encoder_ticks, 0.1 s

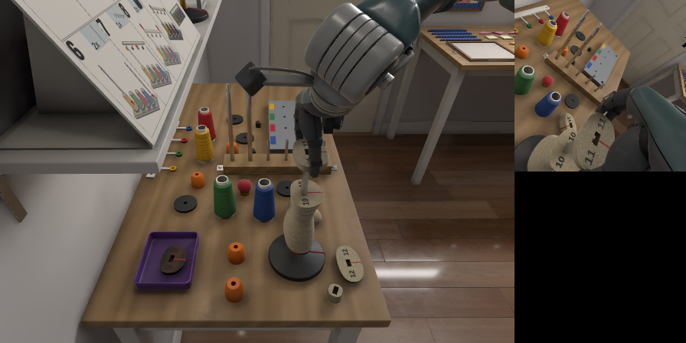R joints 116 57 -118 118 -106 107 -48, 465 -296 281, -5 -3 -100, 21 -98 2, 72, tips 15 3 124, 24 91 126, 6 90 125, -10 42 58, -22 41 53. Torso joints 736. Base. Camera 475 139 591, 13 -76 -63, -99 -16 -1
3371,2693,704,3387,847,3267,1504,72,15,3,124,24,91,126,6,90,125,-10,42,58,-22,41,53,736,0,0,2048

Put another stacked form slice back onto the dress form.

3362,2692,700,3389,839,3260,1511,57,15,9,125,24,87,126,6,88,125,-10,42,58,-22,41,53,736,0,0,2048
